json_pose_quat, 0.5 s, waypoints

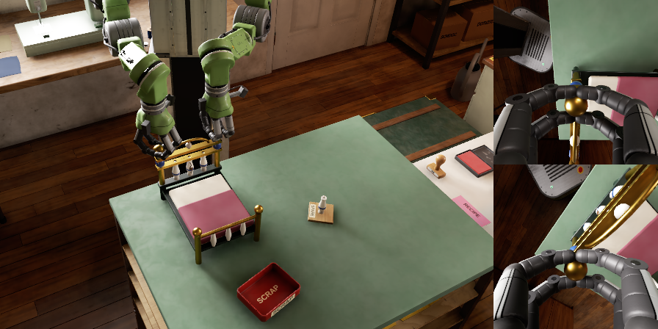R 448 -62 177, 0 0 -100, 42 91 0, 0, tips 19 -7 129, 18 8 130, -18 6 130, -18 -6 129. L 376 92 177, 0 0 -100, 91 42 0, 0, tips 19 8 129, 18 -6 129, -18 -6 129, -18 6 129. Base. Camera 1485 97 1117, -72 5 -69, 4 100 3
{"right": {"position": [0.448, -0.062, 0.177], "rotation": [0.002, -0.213, -0.977, -0.001], "gripper": 0.000, "thumb": [0.019, -0.007, 0.129], "index": [0.018, 0.008, 0.130], "middle": [-0.018, 0.006, 0.130], "ring": [-0.018, -0.006, 0.129]}, "left": {"position": [0.376, 0.092, 0.177], "rotation": [0.000, -0.537, -0.843, 0.001], "gripper": 0.000, "thumb": [0.019, 0.008, 0.129], "index": [0.018, -0.006, 0.129], "middle": [-0.018, -0.006, 0.129], "ring": [-0.018, 0.006, 0.129]}, "base": [0.000, 0.000, 0.000]}

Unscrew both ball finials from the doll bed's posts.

{"right": {"position": [0.448, -0.063, 0.178], "rotation": [-0.001, 0.388, -0.922, 0.001], "thumb": [0.018, -0.001, 0.124], "index": [0.018, -0.005, 0.122], "middle": [-0.018, -0.008, 0.121], "ring": [-0.018, 0.008, 0.121]}, "left": {"position": [0.376, 0.092, 0.179], "rotation": [-0.001, 0.050, -0.999, -0.002], "thumb": [0.018, 0.001, 0.125], "index": [0.018, 0.008, 0.122], "middle": [-0.018, 0.008, 0.121], "ring": [-0.018, -0.008, 0.121]}}
